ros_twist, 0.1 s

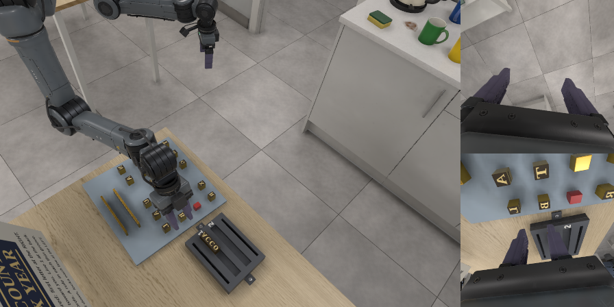R 349 -659 79, 17 -30 -94, 87 49 0, 36. L 545 18 75, 0 0 -100, 0 100 0, 94. Base. Camera 329 -1063 932, 19 56 -80, 97 -23 7

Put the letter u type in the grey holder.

right_twist: {linear: {x: -0.142, y: 0.149, z: 0.001}, angular: {x: 0.00, y: 0.00, z: 0.00}}
right_gripper: {position: 0.036}
left_twist: {linear: {x: 0.000, y: 0.000, z: 0.000}, angular: {x: 0.00, y: 0.00, z: 0.00}}
left_gripper: {position: 0.094}
cmd_vel: {linear: {x: 0.000, y: 0.000}, angular: {z: 0.00}}
